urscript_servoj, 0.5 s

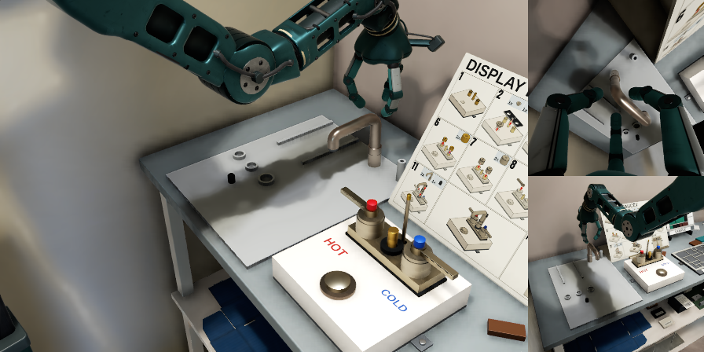R joints 3 41 66 7 -67 169, 660 -15 148, 0 0 -100, -99 -13 0, 45, tips 0 -31 152, 27 15 153, -27 15 153. Torso joints 802. Base. Camera -131 -602 693, 52 61 -59, 74 -67 -4
servoj([0.0488, 0.7090, 1.1539, 0.1289, -1.1722, 2.9548])
rq_move(177)
set_thumb([0.000, -0.031, 0.152])
set_index([0.027, 0.015, 0.153])
set_middle([-0.027, 0.015, 0.153])
set_torso([0.802])
set_base([0.000, 0.000, 0.0000])

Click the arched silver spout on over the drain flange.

servoj([0.0477, 0.6988, 1.0233, 0.1439, -1.0355, 2.9244])
set_thumb([0.000, -0.031, 0.153])
set_index([0.027, 0.016, 0.153])
set_middle([-0.027, 0.016, 0.153])
set_base([0.000, 0.000, 0.0003])
